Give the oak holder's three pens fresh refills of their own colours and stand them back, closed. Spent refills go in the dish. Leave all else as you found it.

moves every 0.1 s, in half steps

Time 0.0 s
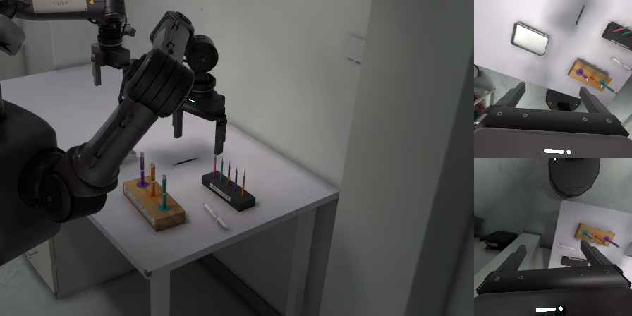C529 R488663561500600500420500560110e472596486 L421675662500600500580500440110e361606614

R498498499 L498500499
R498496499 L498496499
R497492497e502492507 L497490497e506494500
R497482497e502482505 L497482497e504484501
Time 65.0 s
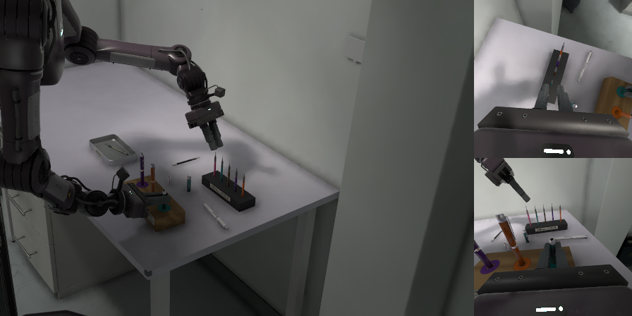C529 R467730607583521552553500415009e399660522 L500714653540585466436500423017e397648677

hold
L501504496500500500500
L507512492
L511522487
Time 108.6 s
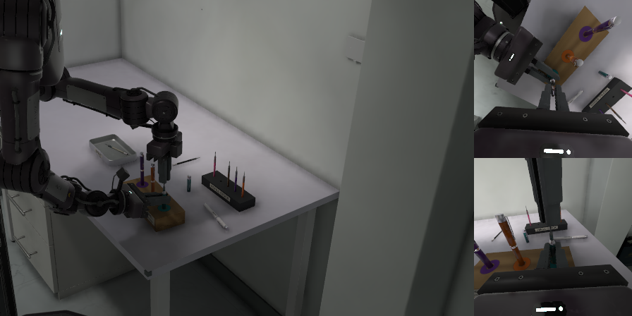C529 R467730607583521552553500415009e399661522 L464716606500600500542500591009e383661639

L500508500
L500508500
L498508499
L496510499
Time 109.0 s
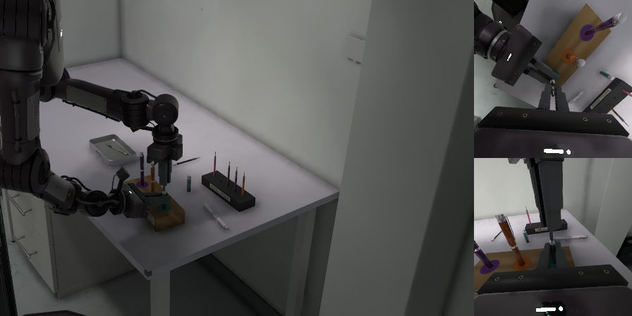C529 R467730607583521552553500415009e399661522 L465718606500600500542500591009e382661638

L497510501
L498508499
L498508499
L498508499
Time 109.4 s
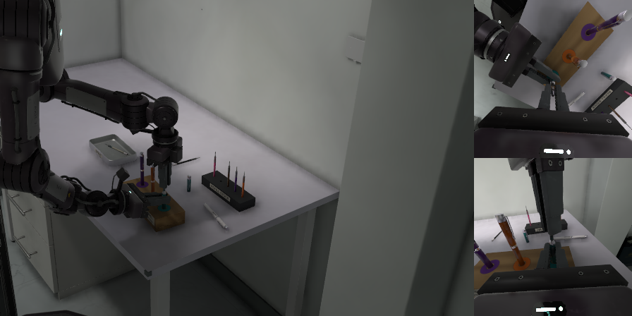C529 R467730607583521552553500415009e399661522 L465720606500600500542500591009e382661638

L498498499
hold
hold
hold
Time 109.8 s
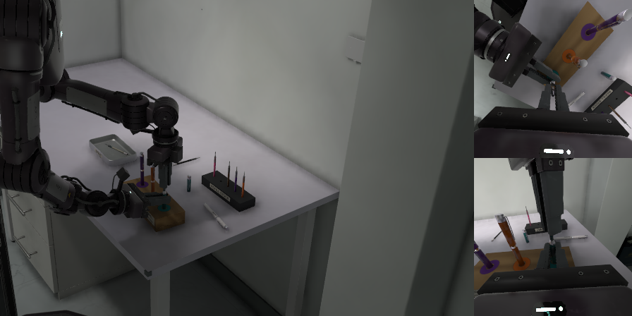C529 R467730607583521552553500415009e399661522 L465720606500600500542500591009e382661638

hold
hold
L494500500
L492500499
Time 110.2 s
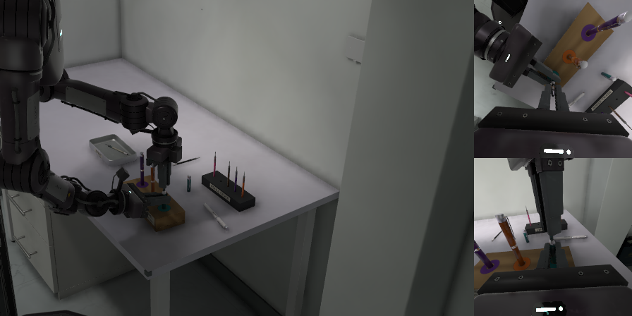C529 R467730607583521552553500415009e399661522 L464720606500600500542500591009e382661638

L500500500
L509500499
L503498503
L493498506
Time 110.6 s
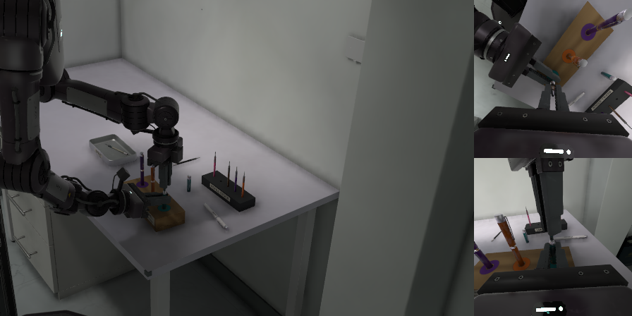C529 R467730607583521552553500415009e399661522 L465720606500600500542500591009e382661637

L494500500
L498500493
L500500494
L499502502
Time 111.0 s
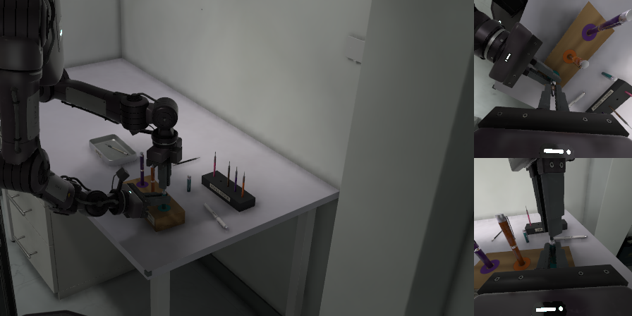C529 R467730607583521552553500415009e399661522 L464720605500600500542500591009e382661638

L499502504
hold
hold
hold
L500502500
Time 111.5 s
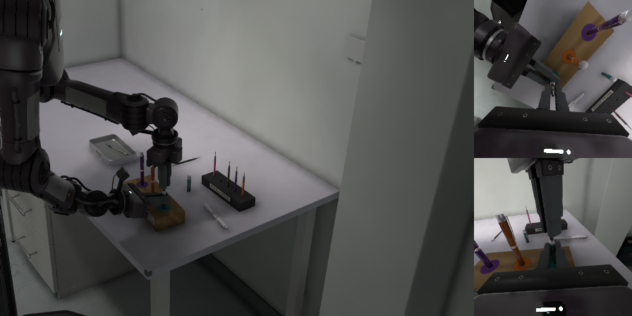C529 R467730607583521552553500415009e399661522 L464720606500600500542500591009e382661637

L500506500
L498508499
L498498499
hold
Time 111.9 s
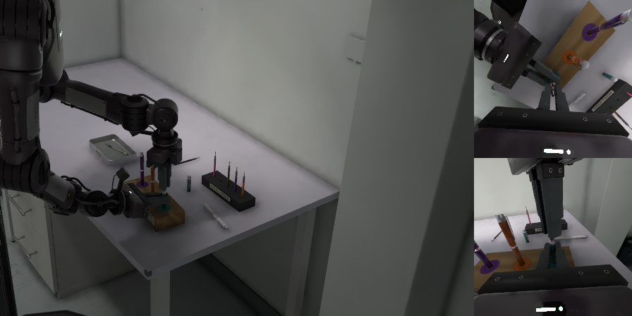C529 R467730607583521552553500415009e399661522 L464721606500600500542500591009e382661637

hold
hold
hold
hold
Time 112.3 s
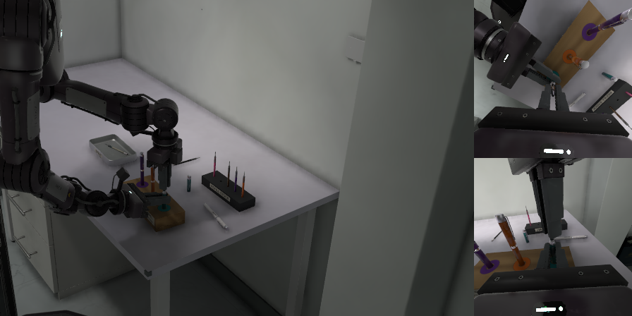C529 R467730607583521552553500415009e399661522 L465721606500600500542500591009e382661637

L499500502
L498500506
L498500506
L498500499
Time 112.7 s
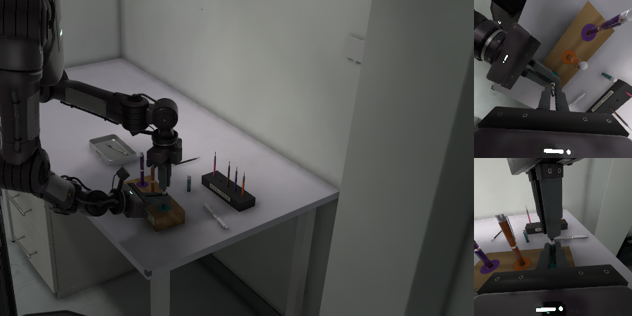C529 R467730608583521552553500415009e399661522 L464721606500600500542500591009e382661637

L496500494
L501500496
L506500502
L499498504
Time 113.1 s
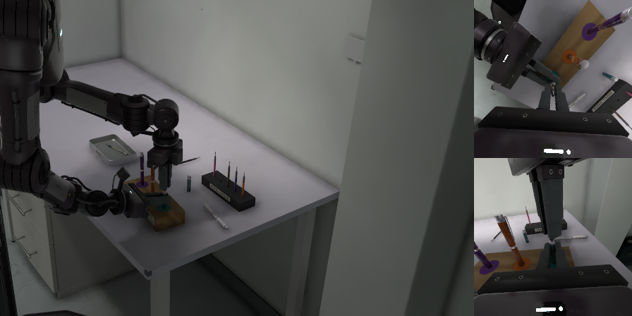C529 R467730607583521551553500415009e399661522 L465721606500600500542500591009e382661637

L492500504
L493502502
L500504500
L503502499
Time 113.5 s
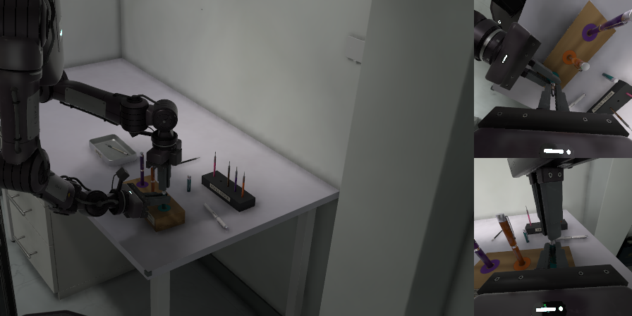C529 R467730607583521552553500415009e399661522 L464722606500600500542500591009e381661637

hold
hold
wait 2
L497502501
L498506499
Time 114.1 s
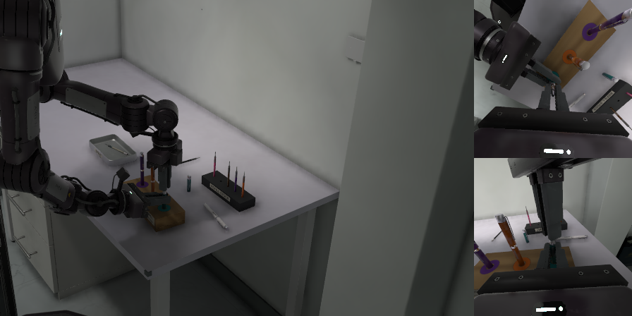C529 R467730607583521552553500415009e399661522 L464722606500600500542500591009e382661637

L498508499
L500506500
L498498499
hold
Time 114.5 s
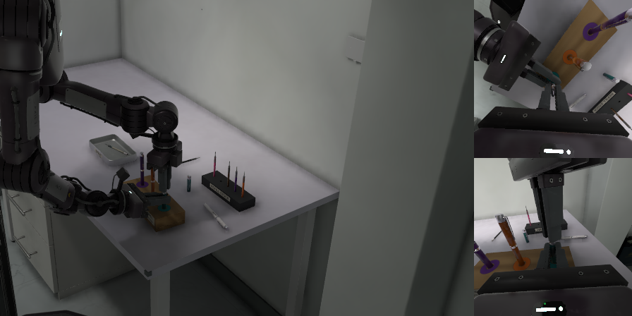C529 R467730607583521552553500415009e399661522 L464723606500600500542500591009e382661636

hold
hold
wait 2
L502500501
L504500500
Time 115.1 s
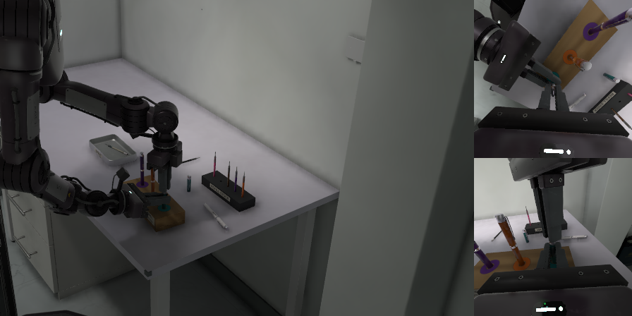C529 R467730607583521551553500415009e399661522 L465723606500600500542500591009e382661636

L501500503
L496500505
L496500500
L498500495
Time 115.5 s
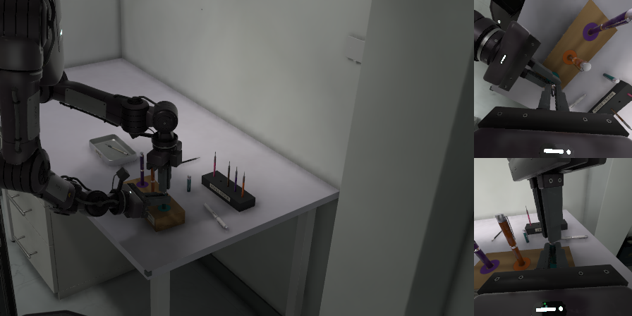C529 R467730607583521552553500415009e399661522 L464723606500600500542500591009e381661636

L503500499
L502500505
L497500503
L492500499
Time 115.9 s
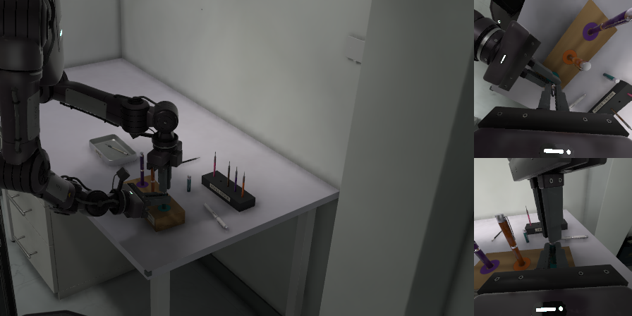C529 R467730607583521552553500415009e399661522 L464723606500600500542500591009e382661636

L499500497
L507500498
L504502500
L499504502
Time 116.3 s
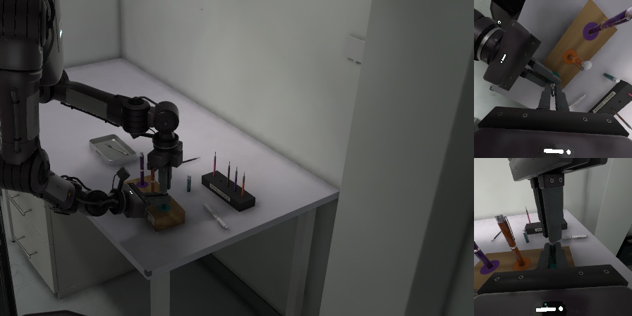C529 R467730607583521552553500415009e399661521 L465723606499600500542500591009e382661636

L497506501
hold
hold
L493502502
L490500503
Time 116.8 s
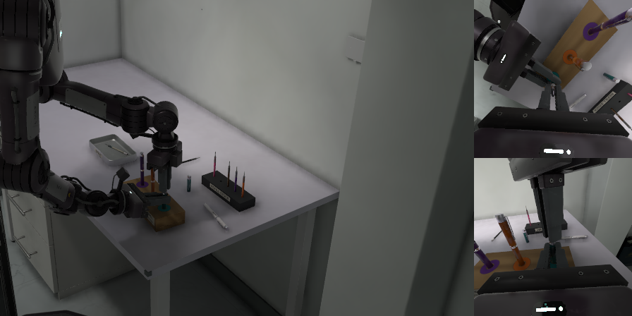C529 R467730607583521552553500415009e399661522 L464723606500600500542500591009e382661636

L496500499
L504500495
L504500501
L499500508
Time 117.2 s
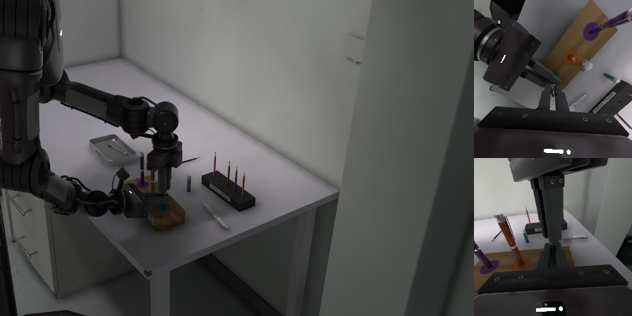C529 R467730607583521551553500415009e399661522 L465723606500600500542500591009e382661636

L495498502
L494498493
L500500496
L505500504
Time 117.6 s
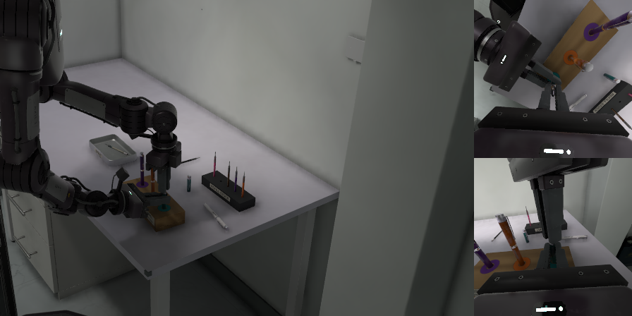C529 R467730607583521552553500415009e399661522 L464723606500600500542500591009e382661636

L500498504
L492498504
L493500502
L498504499
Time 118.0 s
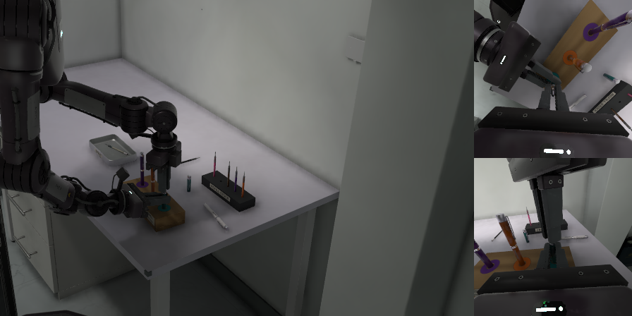C529 R467730607583521552553499415009e399661522 L464723606500600500542500591009e381661636

hold
L500500500
hold
hold
L500500500500548500500
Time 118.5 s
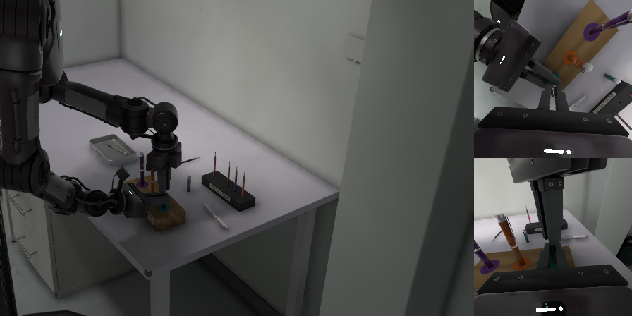C529 R467730607583521552553500415009e399661522 L464723606500600500542500591009e382661636

L500500500501594498500
L498500499501610498500
L497500501500612500500
L497500501500612500500
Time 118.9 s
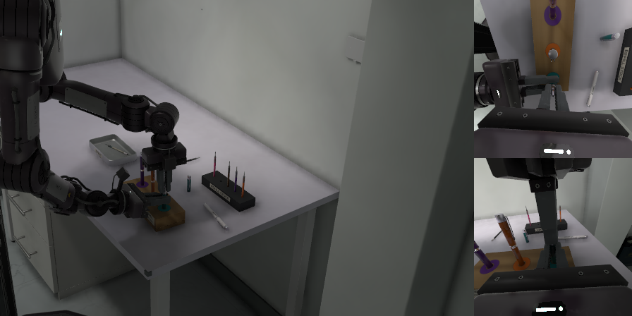C529 R467730607583521552553500415009e399661522 L464723606500600500593500536009e380661638

L497500501500612500500
L497500501500612500500
L497500501500612500500
L497500501500612500500
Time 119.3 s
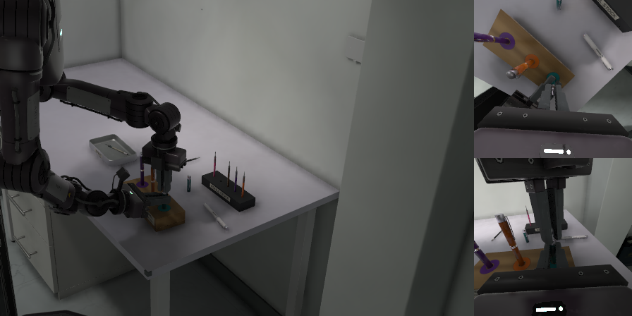C529 R467730607583521552553500415009e399661522 L464723606500600500588500453009e380661638

L497500501500612500500
L497500501501612498500
L497500501501612498500e524500505
L497500501502612501500
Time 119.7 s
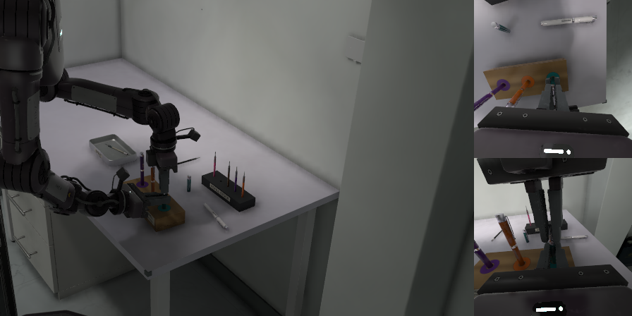C529 R467730607583521552553499415009e399661522 L464724606501600499523499403009e383661639

L497500501502612501500
L499500502502610501500
L499500502500610500500
L499500502500612500500
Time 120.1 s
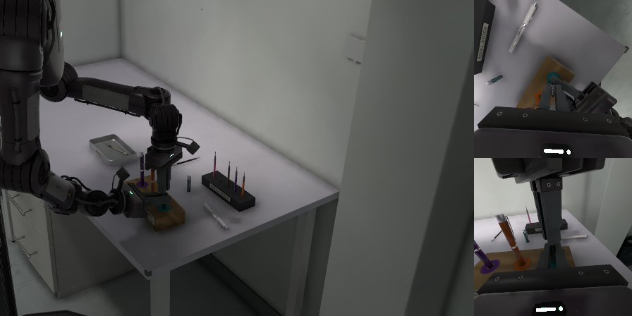C529 R467730608583521552553500415009e399661521 L464724606500600500442500418009e389661639

L499500502501612498500e530494518
L499500502501612498500e517496513
L499500502503610499500e507498505
L499500502502610501500e504500501
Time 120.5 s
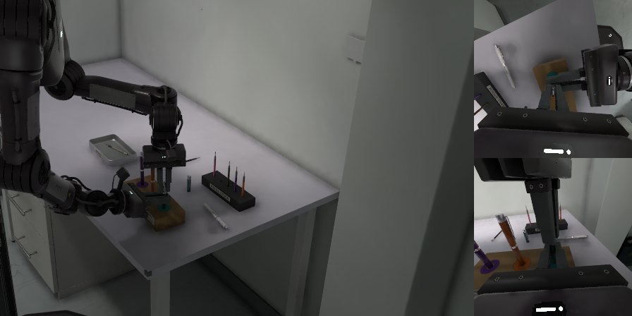C529 R467730608583521552553500415009e399661522 L464724606500600500401500490009e392660641

L499500502500612500500e503498503
L499500502500612500500e502500505
L500500500501612498500e503500503
L500500500501610498500e503500503
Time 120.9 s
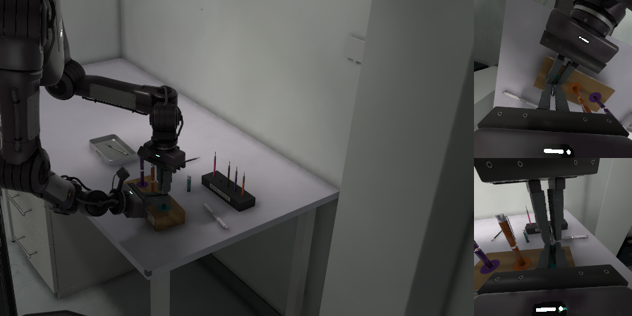C529 R467730608583521552553500415009e399661522 L464724606500600500427500568009e393660641

L500500500500610500500e503500503
L500500500500612500500e503498503
L500500500501612498500e503500503
L500500500501612498500e501500503
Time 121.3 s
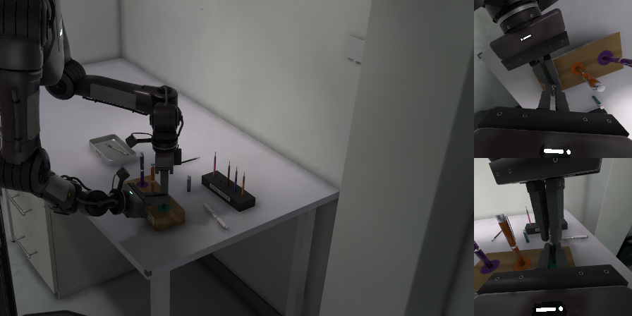C529 R467730608583521552553500415009e399661522 L464724606500600500503500600009e393660641

L498500499500612500500e501500503
L498500499500610500500e504498506
L498500499500604500500e512498507
L498496499500566500500
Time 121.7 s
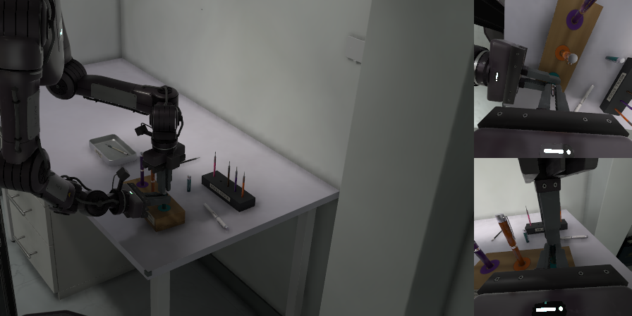C529 R467730607583521552553500415009e399661522 L464724606500600500575500566009e394659642

L498492499e499502491
L498492499e493502489
L498494499e496502492
L500496500500500500500
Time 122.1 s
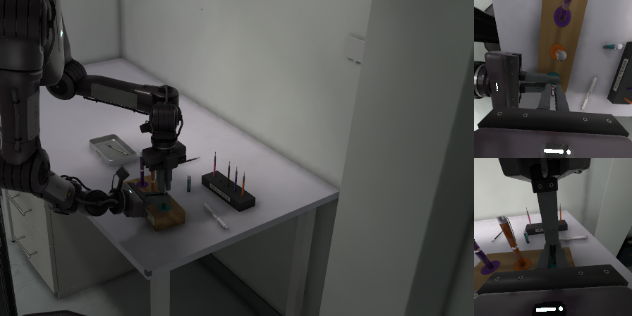C529 R467730608583521552553500415009e399661522 L464723606500600500581500558009e393660641

L500496500
hold
L498498499
L498500499500500500510
L498500499500500500507
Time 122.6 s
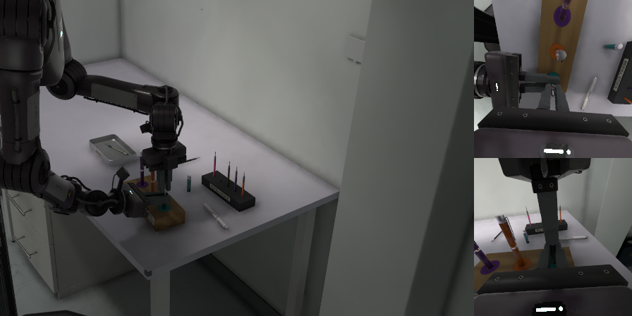C529 R467730607583521552553500415009e399661522 L464723606500600500582500558009e394660641

hold
hold
hold
L498498499
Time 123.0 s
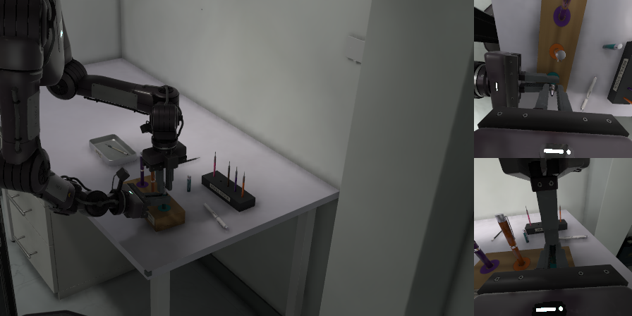C529 R467730607583521552553500415009e399661522 L464723606500600500582500558016e394660641

L498500499500492500500
L497500501500450500500
L496498500500406500500
L496498500500386500500
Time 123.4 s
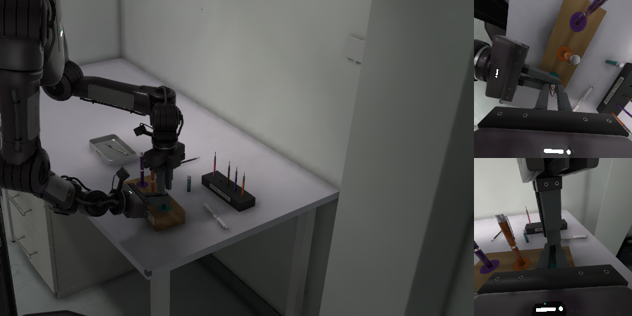C529 R467730607583521552553500415009e399661522 L464723606500600500555500583016e390660640

L497500501501382498500
L499500502501382498500
L497498501500384500500
L498498499500384500500
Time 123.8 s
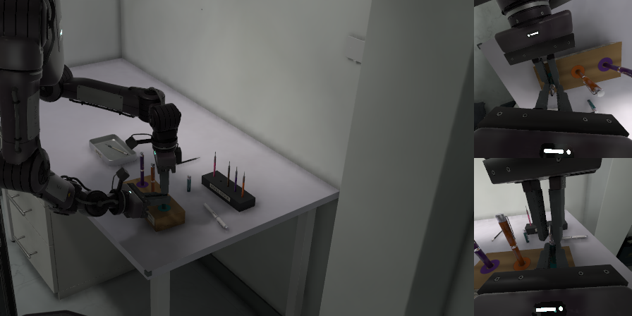C529 R467730607583521552553500415009e399661522 L464723606500600500469500595016e384661639

L499498497500382500500
L498500499501382498500
L498500499501382498500
L499498502500382500500
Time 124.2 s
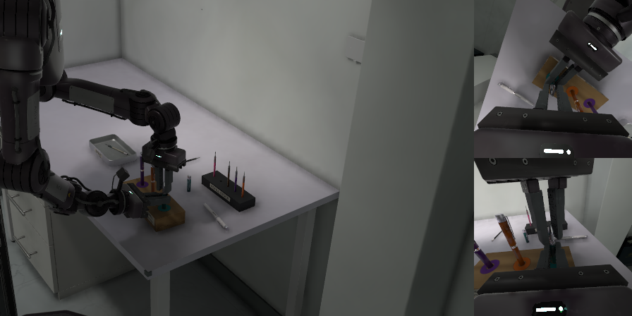C529 R467730607583521552553500415009e399661522 L464723606500600500406500535016e380661639

L500498500500384500500
L499498497500384500500
L498500499500382500500
L498500499500382500500
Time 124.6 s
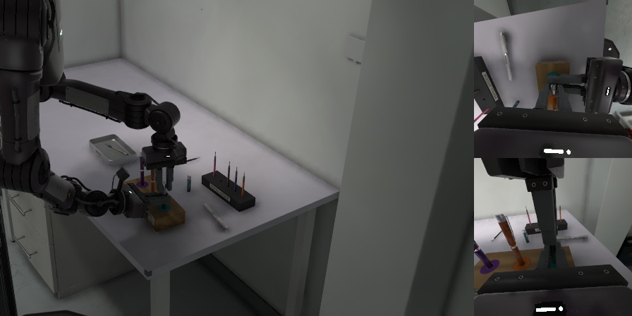C529 R467730607583521552553500415009e399661522 L464723606500600500414500449016e380661638

L498498499500382500500
L498498499500382500500
L497500501500382500500e518500485
L500500500500384500500
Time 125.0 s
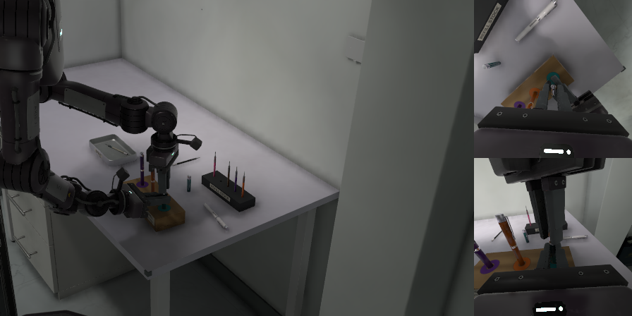C529 R467730607583521552553500415009e399661522 L464723606500600500487500401016e381661636

L498498499500384500500
L497498501502382501500
L497498501502382501500
L500498500500382500500
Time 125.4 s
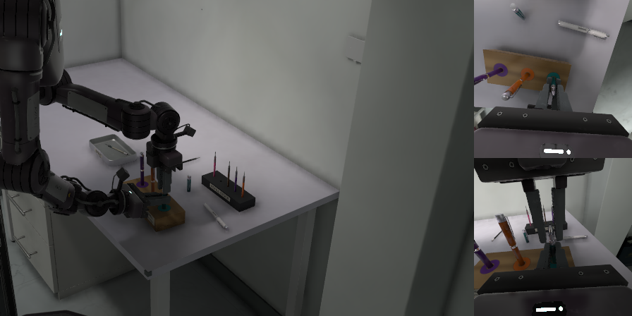C529 R467730607583521552553500415009e399661521 L464723606500600500569500428016e386661631

L498500499500382500500e512494473
L498500499500384500500e506496489
L497498501500392500484e503500499
L497498501500432500500
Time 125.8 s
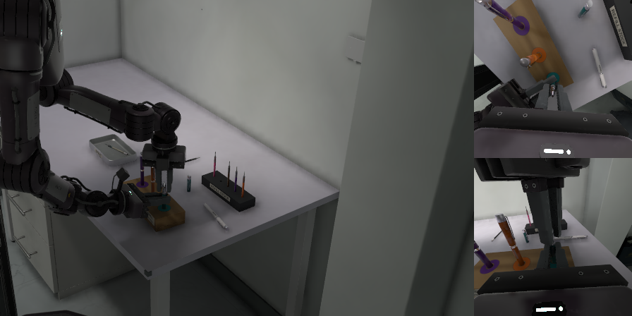C529 R467730607583521552553500415009e399661522 L464723606500600500600500506016e387660628

L499498502500476500500
hold
L498500499
hold
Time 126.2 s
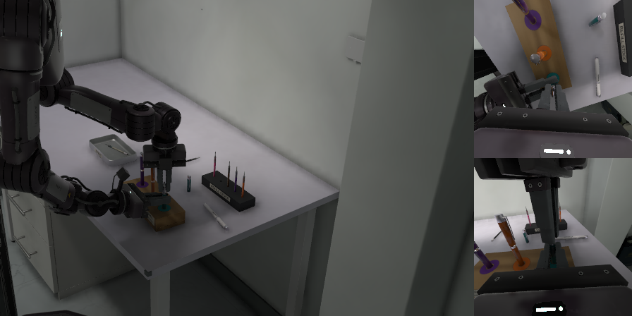C529 R467730607583521552553500415009e399661522 L464723606500600500599500517009e388660628

L498500499500508500500
L498500499500550500500
L498500499500596500500
L497500501500616500500
